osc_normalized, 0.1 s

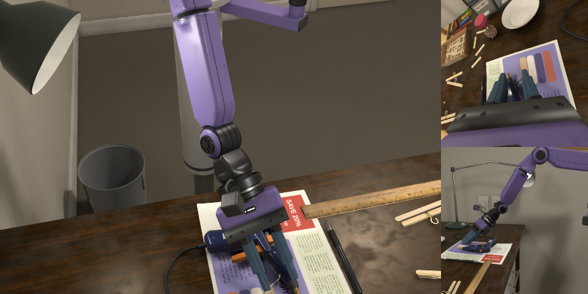R 439 432 791, 33 65 -68, 68 -67 -31, 32. Camera 786 550 1358, -64 -40 -66, -52 85 0

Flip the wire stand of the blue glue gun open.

[0.000, 0.000, 0.000, 0.000, 0.000, 0.000, 0.32]
